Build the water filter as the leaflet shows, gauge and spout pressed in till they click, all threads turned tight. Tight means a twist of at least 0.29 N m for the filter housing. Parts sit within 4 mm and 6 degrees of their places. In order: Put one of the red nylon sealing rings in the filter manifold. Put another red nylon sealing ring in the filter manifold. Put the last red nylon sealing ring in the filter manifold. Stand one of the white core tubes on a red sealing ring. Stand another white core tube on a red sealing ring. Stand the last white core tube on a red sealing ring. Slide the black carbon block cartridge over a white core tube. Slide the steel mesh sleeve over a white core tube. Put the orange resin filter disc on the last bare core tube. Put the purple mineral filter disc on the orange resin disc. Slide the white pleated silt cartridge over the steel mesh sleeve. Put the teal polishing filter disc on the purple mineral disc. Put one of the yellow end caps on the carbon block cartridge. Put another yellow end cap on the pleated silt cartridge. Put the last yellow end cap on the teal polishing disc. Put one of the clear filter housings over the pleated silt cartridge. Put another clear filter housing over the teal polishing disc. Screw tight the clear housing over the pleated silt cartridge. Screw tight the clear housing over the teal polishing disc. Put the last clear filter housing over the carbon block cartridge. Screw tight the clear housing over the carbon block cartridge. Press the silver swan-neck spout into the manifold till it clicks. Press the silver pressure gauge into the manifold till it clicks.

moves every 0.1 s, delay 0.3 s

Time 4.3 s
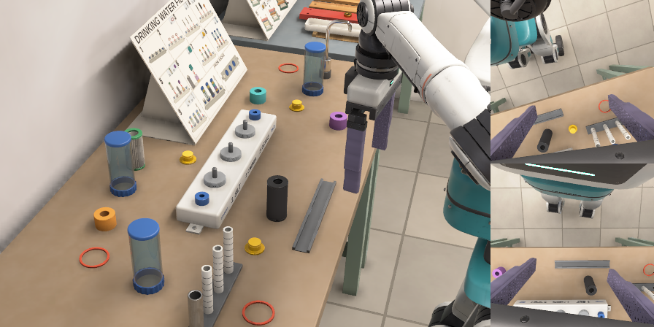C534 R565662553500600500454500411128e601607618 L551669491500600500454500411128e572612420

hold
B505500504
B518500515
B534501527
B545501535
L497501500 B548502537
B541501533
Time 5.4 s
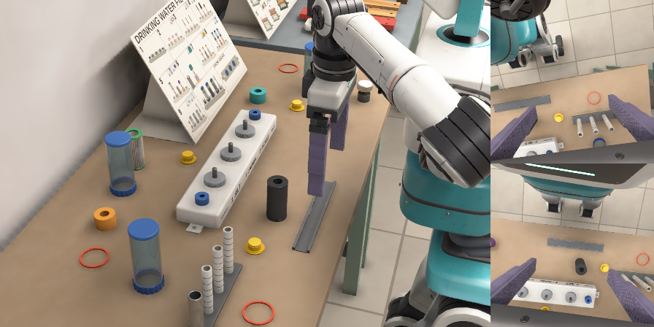C534 R539662553500600500466500406128e569607622 L533669490500600500466500406128e565612422

hold
hold
hold
hold
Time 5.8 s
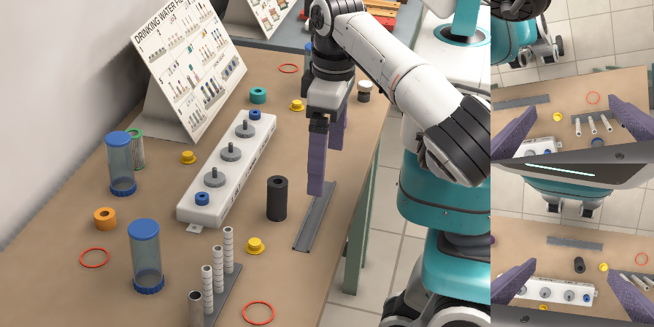C534 R540662553500600500467500406128e565607622 L534669490500600500467500406128e565612422

R500505515500509500500 L496508492500487500496
R498512531501519501495 L490518482500472500491
R498516542501526501500 L487524477500463500500
R498517547501529501492 L485526474500459500486e507522487
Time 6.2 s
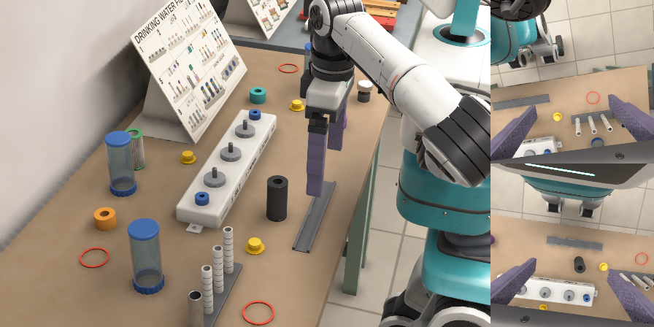C534 R539662553500600500466500406128e565607622 L533669489500600500470500405128e565612422

R498517550501531502500e525504537 L485527473500457500500e511519488
R498517551501531502496e526504534 L485527472499456500495e514512492
R499518550501531501500e526508532 L485528472499456500500e517501497
R498518550501530502497e525510529 L484527473499456501495
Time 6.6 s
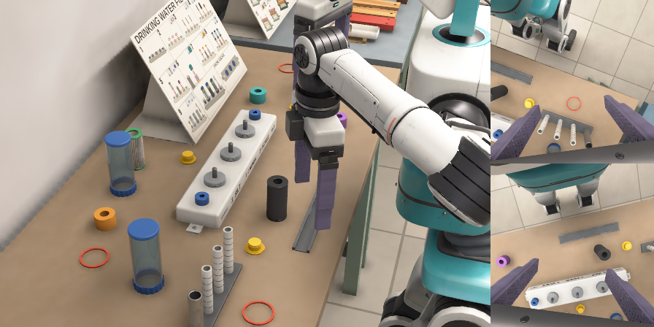C534 R538670572498600501431500428120e572609636 L527680479500600501526501404114e566621416

R498517550501530502500e526511527 L485526476499456501500
R498517550501531502497e526512525 L486525480499456500495
R498518550501531502500e526513523 L488523486499456500500
R498518550501530503497e525514521 L488522491499456501495
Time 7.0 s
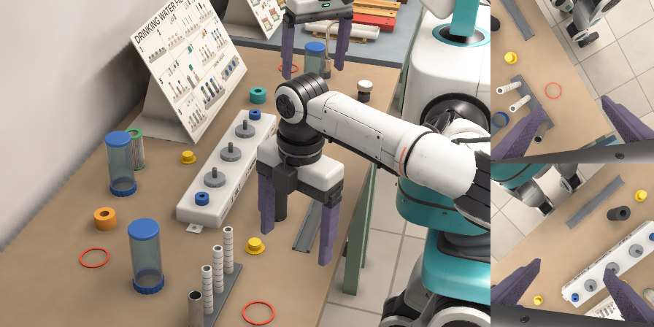C534 R538678595496600503406497467113e584612651 L520692467500600501581500441104e573623414

R498518550500530503500e525515519 L488525497499456501500
R498518550500530503497 L488527502499456500495
R497518550500531503500 L488528510500457500500
R497518550500531503497 L489528517500457501494
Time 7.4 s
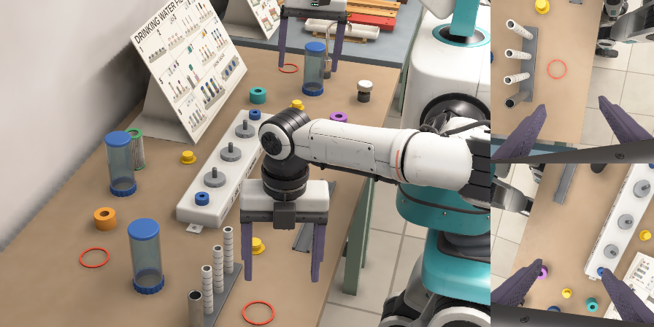C534 R537685617494600505401494514107e596619662 L515703462500600500600500505094e573618416

R498518550500530503500 L491527524500456501500
R498517550500530504497 L492525527500457501497
R498517550500530504500e517512507 L493526525500462501500
R498518550500530504497e515512506 L495528521500470500500
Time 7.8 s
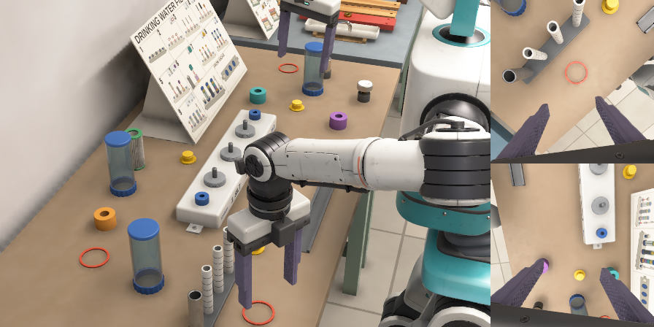C534 R536694639493600507419490558101e606627669 L510715467500600500576500565083e562619419

R497518550499531504500e512512505 L497530513500483500500
R498518550499531504496e510511504 L498529507501494501500
R498517549499530505500 L499517503
R498517549499530505497e505516504 L500505501
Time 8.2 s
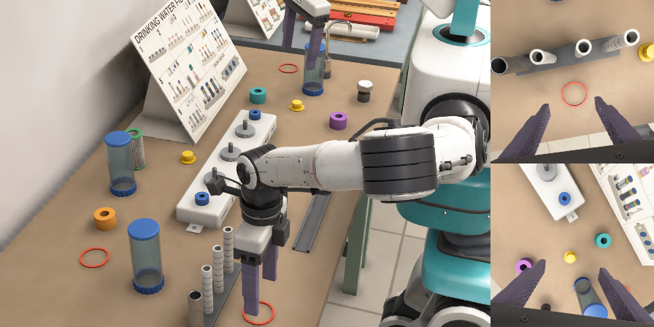C534 R535702661491599509455488588095e613633672 L508728477501600499534500594080e546621424

R498518550499530505500
R497518550499530505497
R497517550499530505500
R497517549499530506497
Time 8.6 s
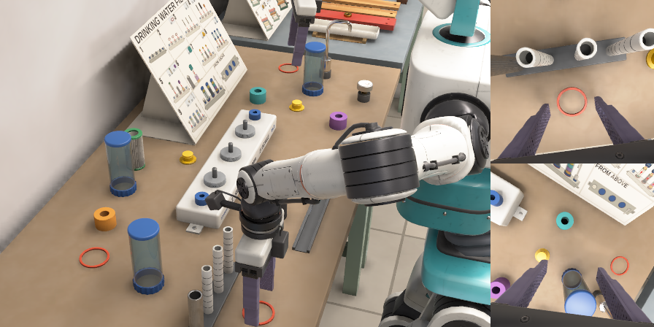C534 R535710683490599511501489599088e616639674 L508734478500600500532500595080e541624427

R497517549499530506500
R497518548498530506500
R497521540499526506500
R497524530499520505500
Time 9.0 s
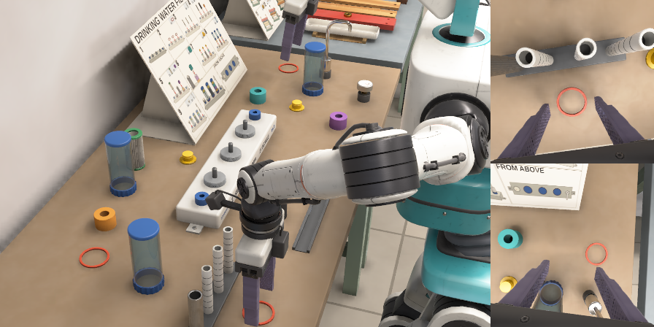C534 R534718705488598513546494588082e614643675 L508734478500600500532500595080e541624426

R497526518500510503500
R497526508501503501497
R498517503501500500497
hold
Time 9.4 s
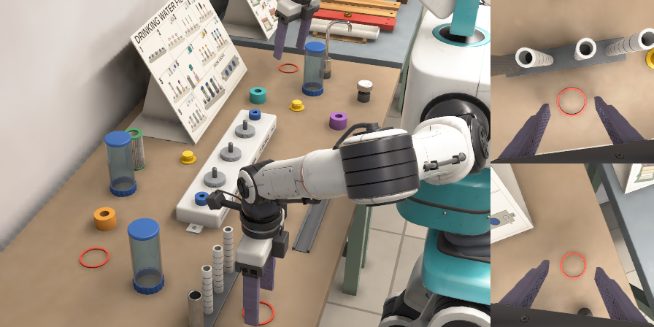C534 R534728722486598515575500567082e607647674 L508734478500600500532500595080e541624426

hold
R500500499500500500497
hold
hold
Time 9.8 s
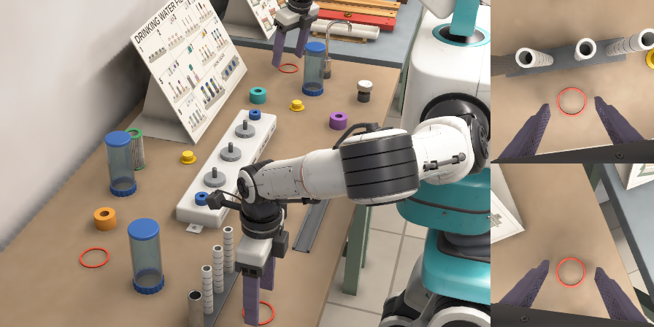C534 R533733723486598516575500566079e604650674 L508734478500600500532500595080e541624426

hold
L499507500
L498513500
L498513499
L499508500
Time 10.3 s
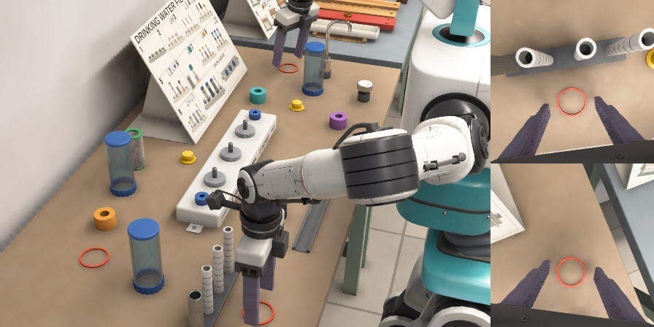C534 R533734723486598516575500566079e605650674 L507734478500600500532500595080e541624426

R500499500 L500504500
hold
hold
L500500500500500500473
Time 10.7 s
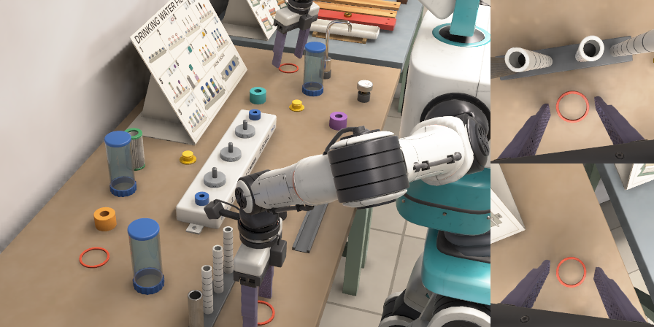C534 R533734723486598516575500566079e605650674 L507739478500600500532500595080e538625428

hold
hold
hold
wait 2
L500497500
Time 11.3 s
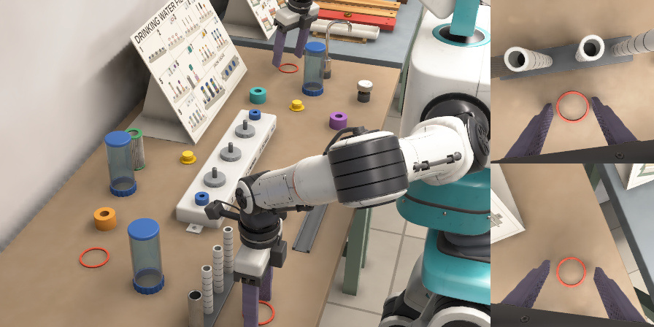C534 R533733723486598516575500566079e605650674 L507739478500600500532500595059e538625428

L500484500
L501469500
L501457501
L503451503
L506449506
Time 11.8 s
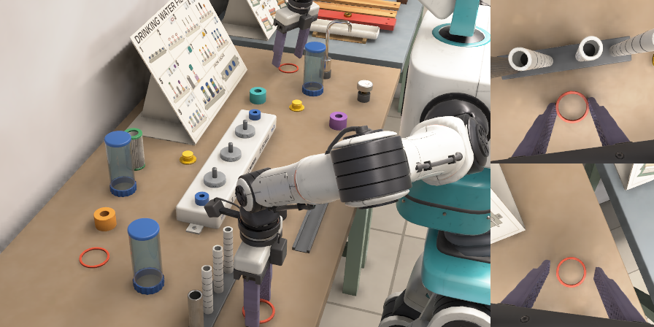C534 R533733723486598516575500566079e605650674 L507736478500600500532500595058e540625427

L509451508
L511461510
L511472510
L506485507
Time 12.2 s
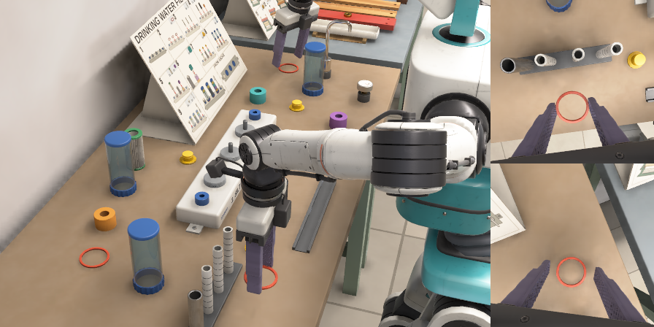C534 R533733723486598516575500566079e605650674 L508715480499600500532500595058e550618424

L502495502
hold
hold
L499500505505500502500
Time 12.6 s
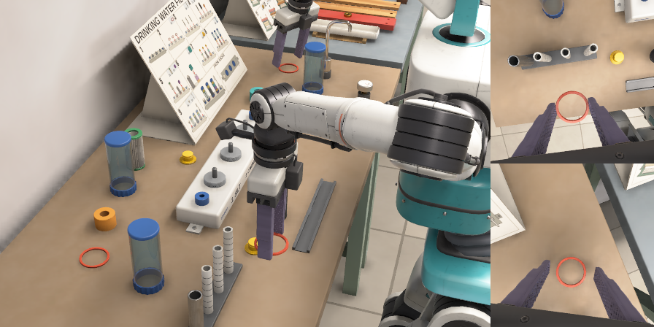C534 R533733723486598516575500566079e605650674 L512702484499600500532500595058e554613425

L498500509511500505500
L497500511515500507500
L497499513516500507500e523527479
L496498516516500507500e524516486
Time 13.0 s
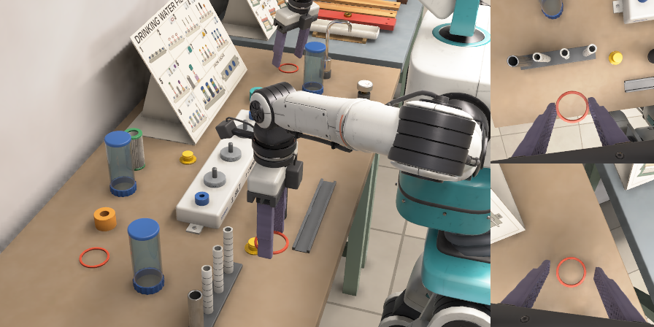C534 R533734723486598516575500566079e605650674 L512702484499600503532498595058e555615424

L496498517516500507500
L496498520515500507500
L496498522513500506500
L497500521507501503500e493514496
